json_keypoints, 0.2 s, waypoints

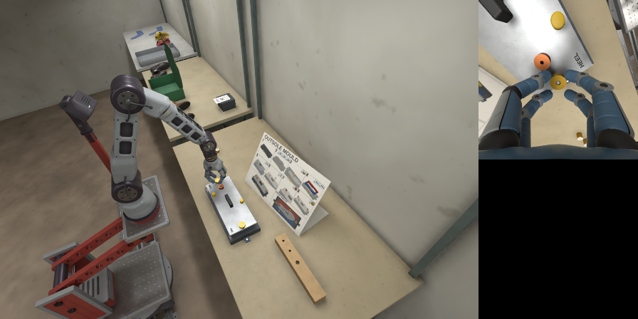R 686 -18 92, 2 1 -100, -83 55 -1, 19, tips 19 -18 147, 18 18 147, -18 18 147, -18 -18 147. Base. Camera 539 -878 1035, 22 68 -69, 91 -41 -11
{"arm": {"points": [683.8, -18.6, 211.6, 702.3, -28.8, 91.8, 669.5, -7.0, 91.4], "thumb": [18.6, -17.6, 146.7], "index": [18.4, 17.8, 146.6], "middle": [-18.4, 17.5, 146.5], "ring": [-18.4, -17.7, 146.6]}, "base": [0.0, 0.0, 0.000]}

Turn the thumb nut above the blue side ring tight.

{"arm": {"points": [683.6, -20.1, 205.3, 704.2, -25.4, 85.5, 666.8, -12.0, 85.1], "index": [18.4, 18.1, 146.4], "middle": [-18.4, 17.2, 146.5], "ring": [-18.4, -17.4, 146.6]}, "base": [0.0, 0.1, 0.000]}
